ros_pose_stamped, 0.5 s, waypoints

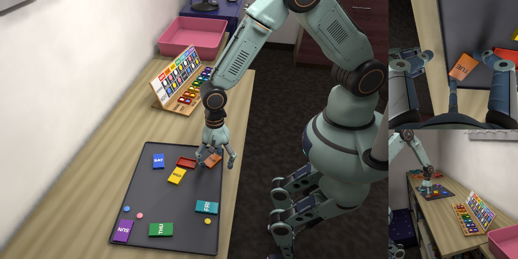R 377 220 31, -12 7 -99, 88 -46 -14, 85, tips 0 -51 147, 44 26 147, -44 25 146. Base. Camera 305 907 741, 17 -75 -64, -98 -22 0
pose: {position: {x: 0.3767, y: 0.2202, z: 0.0312}, orientation: {x: -0.854, y: -0.515, z: 0.035, w: 0.060}}
gripper: {position: 0.0855}
thumb: {thumb_x: 0.0000, thumb_y: -0.0510, thumb_z: 0.1466}
index: {index_x: 0.0437, index_y: 0.0256, index_z: 0.1466}
middle: {middle_x: -0.0438, middle_y: 0.0253, middle_z: 0.1464}
base: {forward: 0.0000, left: 0.0000, turn_left: 0.000}

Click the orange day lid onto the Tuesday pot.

pose: {position: {x: 0.3768, y: 0.2202, z: 0.0229}, orientation: {x: -0.854, y: -0.515, z: 0.034, w: 0.060}}
gripper: {position: 0.0840}
thumb: {thumb_x: 0.0000, thumb_y: -0.0486, thumb_z: 0.1466}
index: {index_x: 0.0419, index_y: 0.0242, index_z: 0.1467}
middle: {middle_x: -0.0420, middle_y: 0.0238, middle_z: 0.1464}
